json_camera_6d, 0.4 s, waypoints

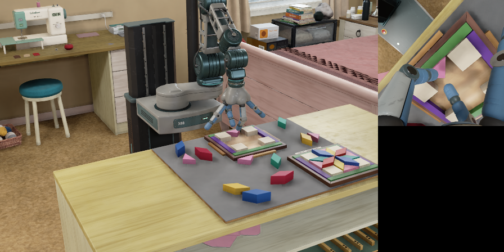R 181 -6 1982, 3 92 38, 44 33 -83, 22, tips 0 -20 158, 124 0 138, 0 21 158, -124 0 138. Base. Camera 825, -3 -92 -38
{"arm": {"position": [0.181, -0.006, 1.982], "rotation": [0.897, -0.192, 0.397, 0.440, 0.332, -0.834], "gripper": 0.022, "thumb": [0.000, -0.020, 0.158], "index": [0.124, 0.000, 0.138], "middle": [0.000, 0.021, 0.158], "ring": [-0.124, 0.000, 0.138]}, "base": [0.000, 0.000, 0.000]}

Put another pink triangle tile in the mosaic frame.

{"arm": {"position": [0.199, 0.051, 1.830], "rotation": [0.889, -0.200, 0.411, 0.456, 0.324, -0.829], "gripper": 0.022, "thumb": [0.000, -0.020, 0.158], "index": [0.124, 0.000, 0.138], "middle": [0.000, 0.020, 0.158], "ring": [-0.124, 0.000, 0.138]}, "base": [0.000, 0.000, 0.000]}
